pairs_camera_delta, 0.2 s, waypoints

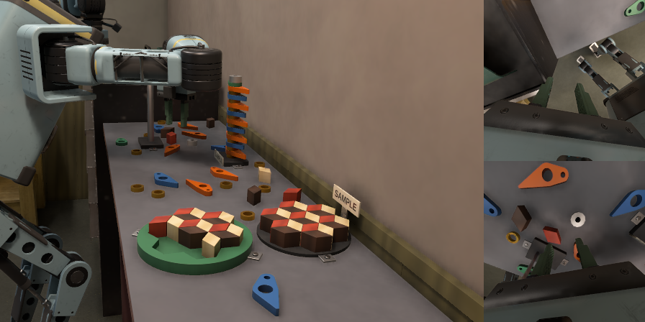R -199 -119 1456, -4 95 30, 88 18 -44, 43. L -499 -320 1620, -5 95 30, -32 27 -91, 43. Base. Camera 401, 5 -95 -30

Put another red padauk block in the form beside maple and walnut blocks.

R: position x=-16 y=+4 z=+18 rotation rx=+0.5 ry=-3.0 rz=-0.5 | L: position x=+0 y=+1 z=+0 rotation rx=-0.1 ry=+0.0 rz=+0.1 | base forward=+0 left=+0 turn_left=+0.0
